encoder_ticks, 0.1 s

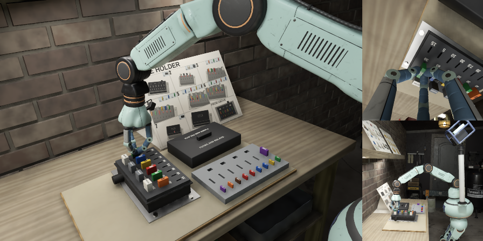R joints -28 53 64 4 54 -158, 563 330 94, 0 12 -99, -100 -6 -1, 3, tips 0 -13 145, 6 6 144, -4 6 145. Torso joints 306. Base. Camera -175 546 555, 80 -41 -44, -48 -87 -6
1733,2656,2779,2093,2665,250,3,0,-13,145,6,6,144,-4,6,145,306,0,0,2048

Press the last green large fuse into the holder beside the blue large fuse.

1733,2667,2775,2093,2658,249,29,0,14,127,-23,-13,117,24,-14,116,306,0,0,2048
